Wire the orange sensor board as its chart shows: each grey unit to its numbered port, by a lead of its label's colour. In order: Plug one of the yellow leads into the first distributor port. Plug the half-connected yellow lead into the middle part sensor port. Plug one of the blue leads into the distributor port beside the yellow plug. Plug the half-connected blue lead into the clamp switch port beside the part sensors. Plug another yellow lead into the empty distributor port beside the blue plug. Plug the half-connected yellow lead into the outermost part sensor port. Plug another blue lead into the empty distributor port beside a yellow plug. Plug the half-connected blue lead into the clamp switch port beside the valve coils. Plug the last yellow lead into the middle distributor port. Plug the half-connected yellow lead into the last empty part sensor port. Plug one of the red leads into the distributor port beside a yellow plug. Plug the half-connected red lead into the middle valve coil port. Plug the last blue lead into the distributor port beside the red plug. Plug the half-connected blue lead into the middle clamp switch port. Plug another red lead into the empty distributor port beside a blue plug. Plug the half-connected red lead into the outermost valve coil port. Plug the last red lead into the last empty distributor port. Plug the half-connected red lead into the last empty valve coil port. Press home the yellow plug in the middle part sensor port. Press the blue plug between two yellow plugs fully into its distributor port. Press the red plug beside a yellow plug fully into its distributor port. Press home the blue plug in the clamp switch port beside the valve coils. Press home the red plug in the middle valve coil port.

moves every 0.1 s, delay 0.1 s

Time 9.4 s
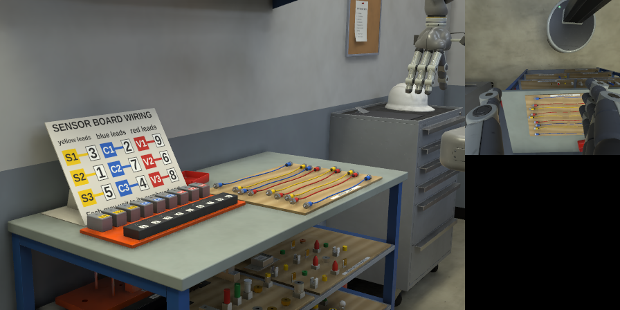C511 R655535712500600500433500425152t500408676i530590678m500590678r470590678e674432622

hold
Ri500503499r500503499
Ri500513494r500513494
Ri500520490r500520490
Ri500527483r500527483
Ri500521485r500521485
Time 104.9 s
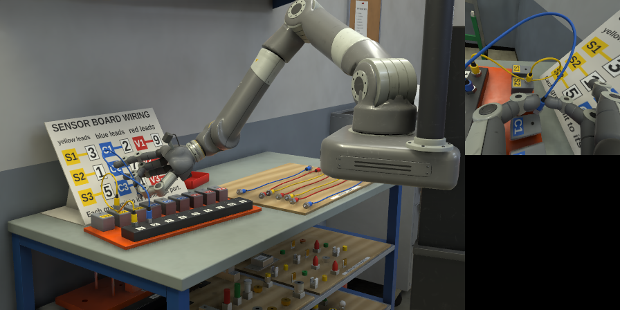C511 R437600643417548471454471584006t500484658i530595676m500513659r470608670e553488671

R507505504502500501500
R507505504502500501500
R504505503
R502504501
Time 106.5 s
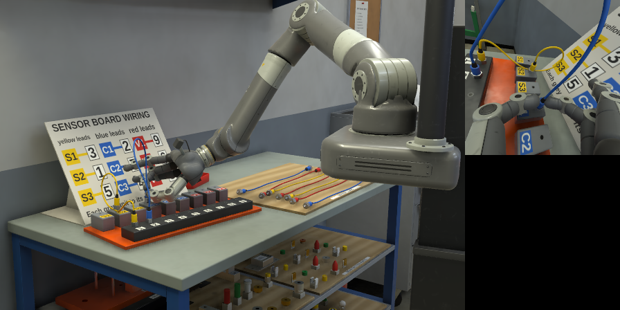C511 R443603645416547472454467583006t500483659i530595676m500513658r470608670e557490673

R501506501
R500506500
R500508500
R500509501
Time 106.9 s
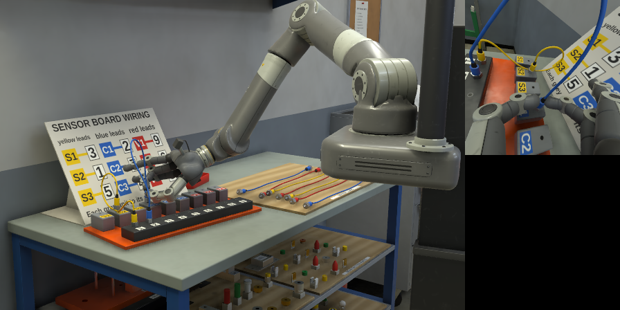C511 R443603645416547472454467583006t500483659i530595676m500513658r470608670e556490673

R500511501
R500510500e501510504
R500511500e501510504
R500511501e498508502
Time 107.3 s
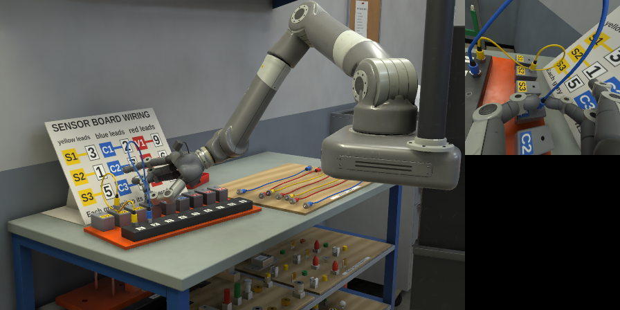C511 R443605645416547472454467583007t500484658i530595676m500513658r470608670e556491674

hold
R500511501
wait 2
R500507500
R500504500
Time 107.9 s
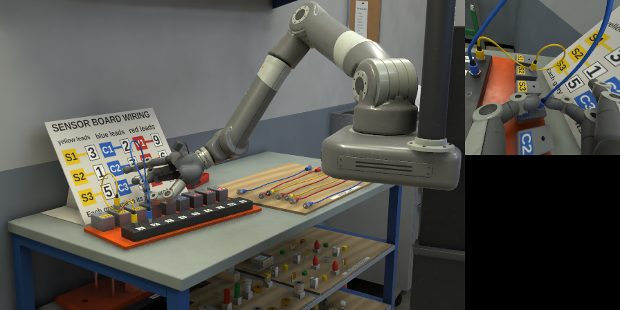C511 R443605645416547472454467583007t500484658i530595676m500514657r470608670e556492674

R500501500
R500499500
hold
hold
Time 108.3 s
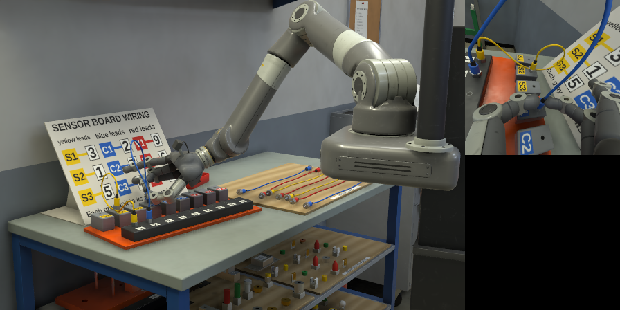C511 R443604645416547472454467583006t500483659i530595676m500513658r470608670e556490673

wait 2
Ri500501499m500486494
Rt500505496i500510495m500493497r500505496
Rt500496499i500517491m500504500r500511492
Rt500492500i500521487m500509501r500509493
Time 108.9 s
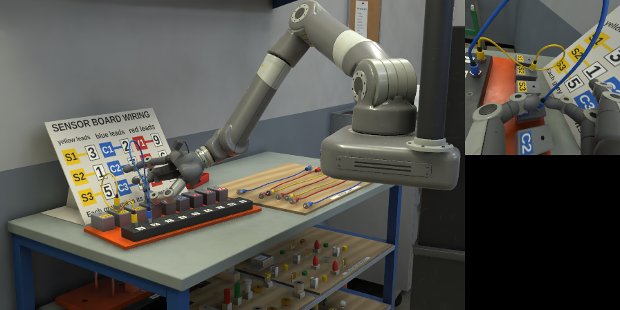C511 R443604645416547472454467583007t500483659i530598675m500513658r470609670e556490673

Rt500492500i500516489m500510502r500510492
Rt500494500i500513490r500508493
Rt500498499i500508493m500503501
hold
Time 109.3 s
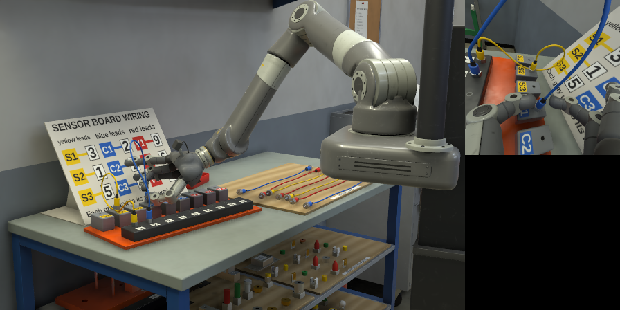C511 R443604645416547472454467583023t500476659i530620661m500522660r470621660e556490673

R501497501i500502498
R504490502498500499500i500505496
R508483505497501497500
R512475508497501494500i500502498
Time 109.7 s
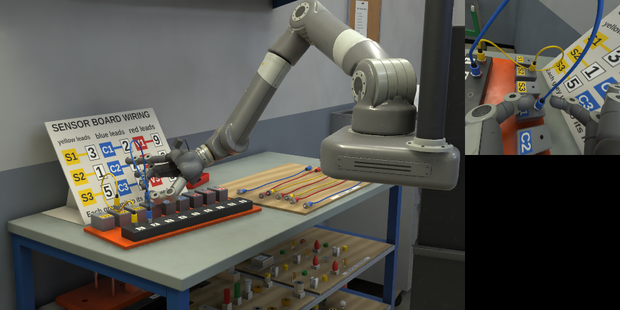C511 R444602645417547472454469583025t500475657i530622659m500523660r470624657e557488673

R514471509498501490500
R511476509500502486500
R508482508502503484500
R506484509503503483500e476455450
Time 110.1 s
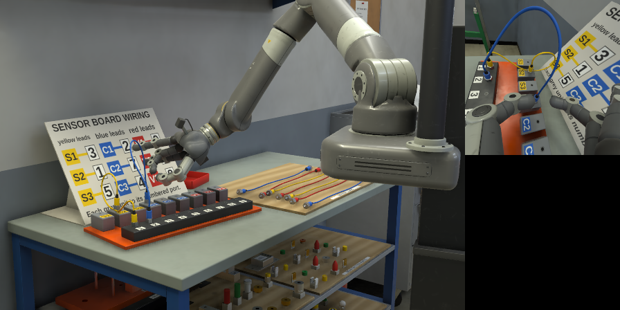C511 R449592649423558473453477585025t500475658i530624657m500523660r470624657e559471664

R507483510503503483500e471458444
R507482510503503482500e474465444
R509483510504504482500e477473447
R510483511504504482500
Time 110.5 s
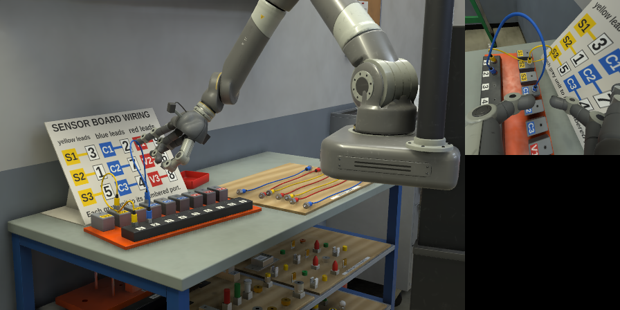C511 R453585653439576478452487587024t500475658i530624657m500523660r470624657e549454642

R510483510503504481500
R514483513503507480500
R526481518502517480500
R538481522501527482500
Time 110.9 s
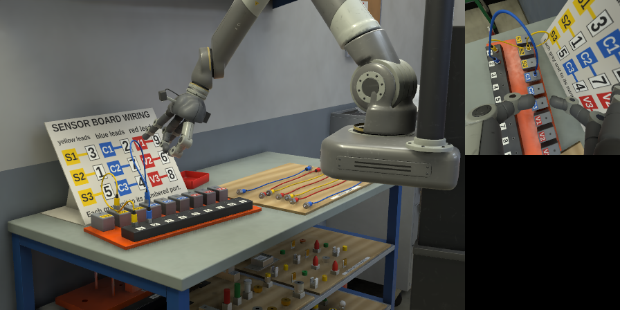C511 R459578658460591486457495590024t500475658i530624657m500523660r470624657e542447624

R546489522500535489500e511486476
R549499520500539494500
R550507519500541495500
R549512518499541493500
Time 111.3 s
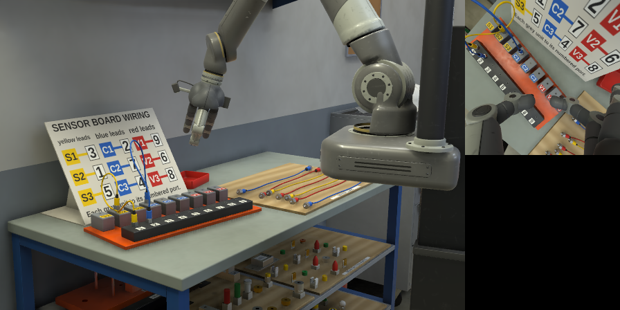C511 R478573668473596501505500600024t500475658i530624657m500523660r470624657e546441612

R547517517497541492500
R547520517495540491500
R547522516494540491500
R546523516493540492500
